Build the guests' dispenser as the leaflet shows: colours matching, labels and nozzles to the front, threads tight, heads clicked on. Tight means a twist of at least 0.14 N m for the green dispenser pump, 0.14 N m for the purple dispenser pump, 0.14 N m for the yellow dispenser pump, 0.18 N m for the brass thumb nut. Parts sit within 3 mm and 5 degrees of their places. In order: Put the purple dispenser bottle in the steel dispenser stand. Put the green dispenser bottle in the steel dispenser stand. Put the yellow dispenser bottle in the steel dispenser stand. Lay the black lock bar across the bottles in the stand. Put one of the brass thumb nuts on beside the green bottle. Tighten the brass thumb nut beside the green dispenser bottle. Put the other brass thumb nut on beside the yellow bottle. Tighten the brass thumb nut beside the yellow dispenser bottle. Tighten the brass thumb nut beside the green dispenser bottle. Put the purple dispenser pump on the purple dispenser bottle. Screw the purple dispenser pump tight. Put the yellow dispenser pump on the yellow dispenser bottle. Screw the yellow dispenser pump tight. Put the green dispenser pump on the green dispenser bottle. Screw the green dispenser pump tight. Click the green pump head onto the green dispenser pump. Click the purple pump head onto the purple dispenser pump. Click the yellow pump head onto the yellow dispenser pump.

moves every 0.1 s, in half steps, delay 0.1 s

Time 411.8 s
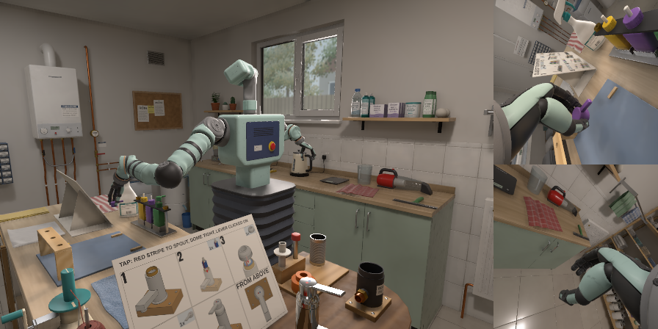C510 R594570704500600500600500499040t512513604i518566605m503566605e504554702 L360592558482597481572500431018t513476604i518445605m503446605e431553496

L549486610502484498500e447542557
L549488610502484498500e443546572
L551488608500484500500e446552588
L548490602500484500500
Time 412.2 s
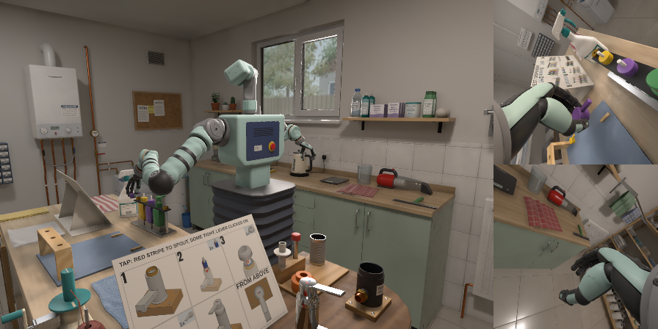C510 R594570705500600500600500499040t512513604i518566605m503566605e504554702 L370590582485597480580500441018t513476604i518445605m503446605e419564512

L541494592502486498500
L533500571502488498500t500482494
L525506546500492500500
L514506525
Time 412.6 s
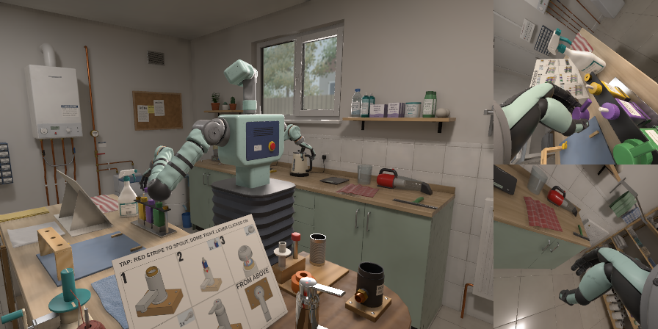C510 R594570705500600500600500499040t512513604i518566605m503566605e504554702 L378590600487597479586500449018t513476604i518445605m503446605e415572528

L507502507t501485495i499510497m501506498
Lt501487496i499509497m501505498
Lt501488497i500508498m501505499
Li500508498
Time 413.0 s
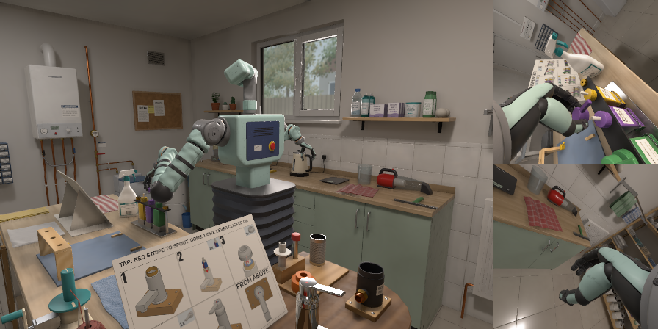C510 R594570705500600500600500499040t512513604i518566605m503566605e504554702 L380591603487597478586500450018t512476604i518445605m503445605e415574532

hold
hold
L502498498
hold
hold
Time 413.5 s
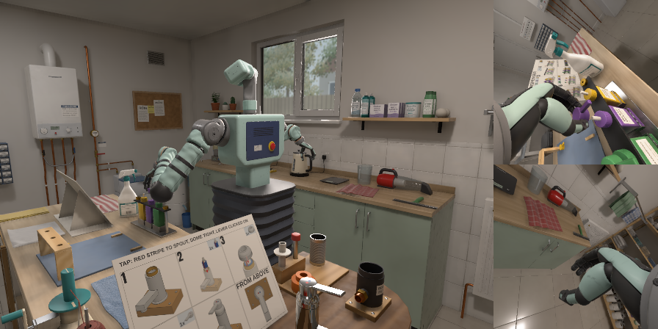C510 R594570705500600500600500499040t512513604i518566605m503566605e504554702 L379591603488597478586500450018t512476604i518445605m503445606e415574532

L504510496497502506500
L508522495493504511500
L508520497
L504514500498500502500
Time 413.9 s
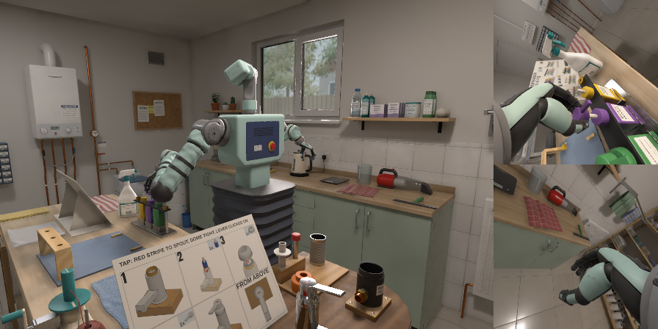C510 R594570705500600500600500499040t512513604i518566605m503566605e504554702 L380594603483595476585502448018t512476604i518445605m503445606e416574530

L502510500
L502510500
Lt502486496m500506498
Li499510497
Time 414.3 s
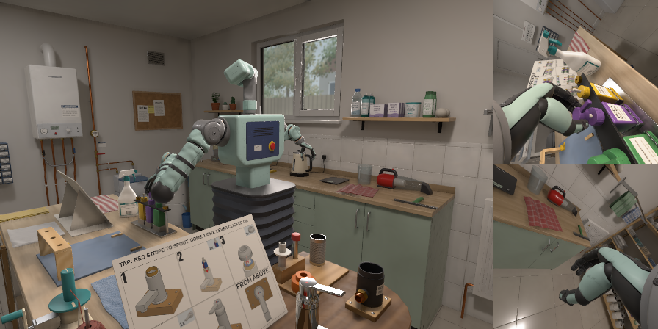C510 R594570705500600500600500499040t512513604i518566605m503566605e504554702 L380597603482595475586502448018t512476604i518445605m503445606e416575530

hold
Lt501488497i499508498
hold
L502496498500504500500
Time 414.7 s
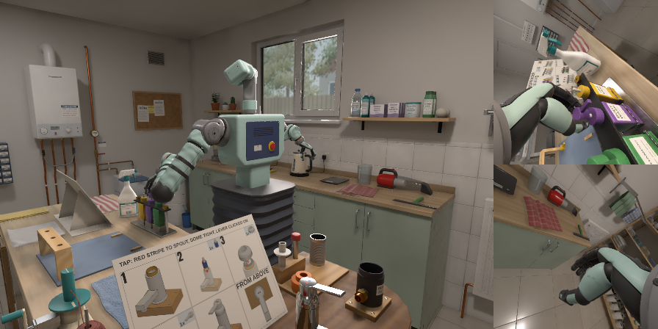C510 R594570705500600500600500499040t512513604i518566605m503566605e504554702 L380597603482595475586502448018t513476604i518444605m503445606e416574530

L502498498500508500500
L502504498
L502510498
L502514498
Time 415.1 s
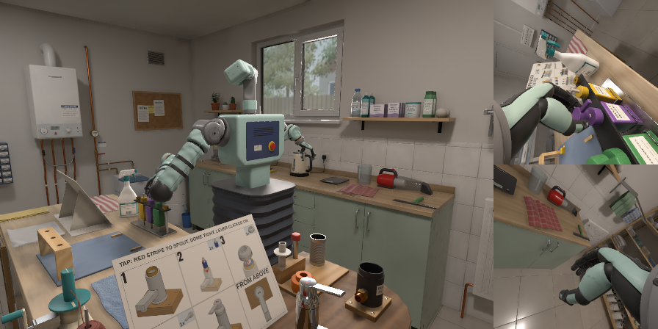C510 R594570705500600500600500499040t512513604i518566605m503566605e504554702 L380598603481595476584502445018t513476604i518445605m503445606e416573528

L502516498t501485495i499509497
L502514496t502484494i499511496m501507497
L502508496t503482494i500512496m501508497
L500502496t503483495
